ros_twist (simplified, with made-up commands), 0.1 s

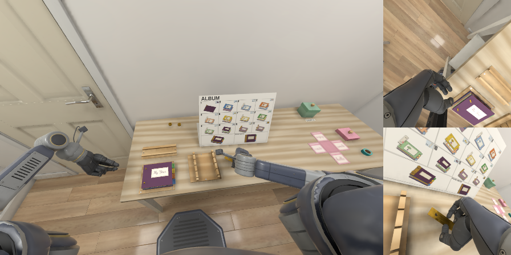R 369 -275 34, 0 0 -100, 81 -58 0, 8, tips 18 30 107, 18 62 108, 6 44 64, -10 41 57, -21 41 52. L 394 314 99, -16 -86 -48, -2 -49 87, 12, tips 15 -33 124, 23 -61 125, 6 -60 125, -10 -40 66, -21 -39 60. Base. Camera 109 -10 675, 63 -8 -77, -13 -99 0

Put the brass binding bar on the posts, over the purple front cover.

right_twist: {linear: {x: -0.010, y: 0.098, z: 0.128}, angular: {x: -0.01, y: 0.01, z: 0.72}}
right_gripper: {position: 0.000}
right_thumb: {thumb_x: 0.000, thumb_y: 0.000, thumb_z: 0.000}
right_index: {index_x: 0.000, index_y: 0.000, index_z: 0.000}
right_middle: {middle_x: 0.000, middle_y: 0.000, middle_z: 0.000}
right_ring: {ring_x: 0.000, ring_y: 0.000, ring_z: 0.000}
right_little: {little_x: 0.000, little_y: 0.000, little_z: 0.000}
left_twist: {linear: {x: 0.000, y: 0.000, z: 0.000}, angular: {x: 0.00, y: 0.00, z: 0.00}}
left_gripper: {position: 0.012}
left_thumb: {thumb_x: 0.000, thumb_y: 0.000, thumb_z: 0.000}
left_index: {index_x: 0.000, index_y: 0.000, index_z: 0.000}
left_middle: {middle_x: 0.000, middle_y: 0.000, middle_z: 0.000}
left_ring: {ring_x: 0.000, ring_y: 0.000, ring_z: 0.000}
left_little: {little_x: 0.000, little_y: 0.000, little_z: 0.000}
cmd_vel: {linear: {x: 0.000, y: 0.000}, angular: {z: 0.00}}
